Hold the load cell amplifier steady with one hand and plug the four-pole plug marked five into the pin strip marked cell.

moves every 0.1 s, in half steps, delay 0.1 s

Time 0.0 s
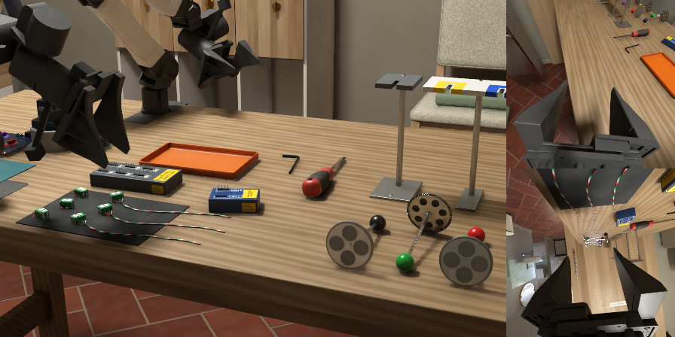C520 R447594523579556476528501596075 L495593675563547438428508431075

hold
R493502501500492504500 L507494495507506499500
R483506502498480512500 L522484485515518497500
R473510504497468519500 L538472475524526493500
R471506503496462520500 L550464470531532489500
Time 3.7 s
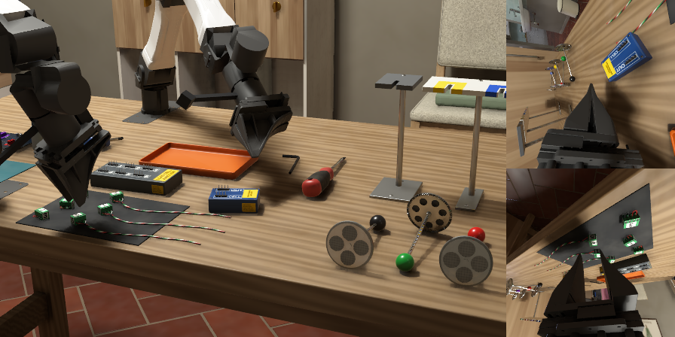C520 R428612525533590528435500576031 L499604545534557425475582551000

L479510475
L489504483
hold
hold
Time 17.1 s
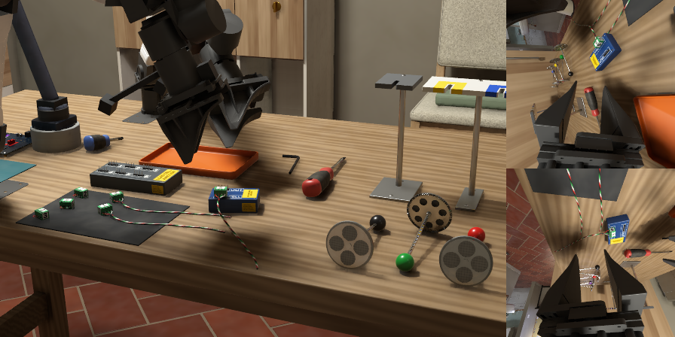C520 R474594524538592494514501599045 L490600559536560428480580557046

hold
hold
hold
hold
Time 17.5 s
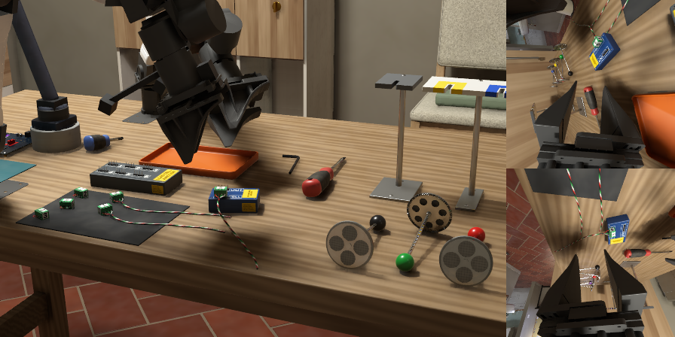C520 R474594524538592494514501599045 L490600560536560429480580557046

hold
hold
hold
hold
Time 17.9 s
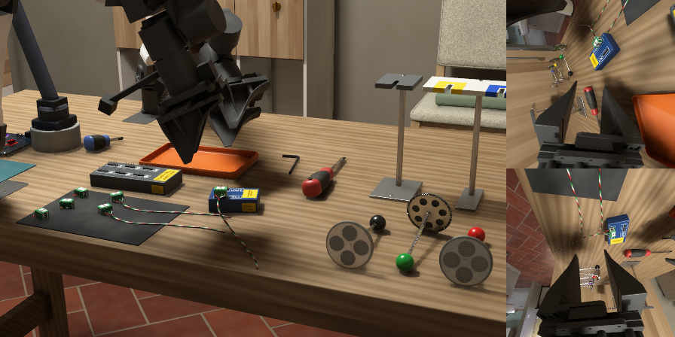C520 R474594524538592494514501599045 L490600560536560429480580557046

done
